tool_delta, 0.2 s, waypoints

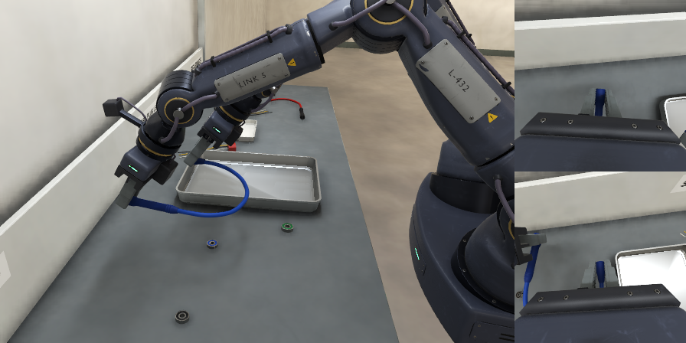R -119 361 769, -59 80 7, 12 0 99, 15. L -215 381 635, -49 86 13, 26 0 97, 17. Base. Camera 1358, 2 45 89, 100 -4 0

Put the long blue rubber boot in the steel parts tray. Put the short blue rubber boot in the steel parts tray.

R484551487499500501485 L492554493499500502483
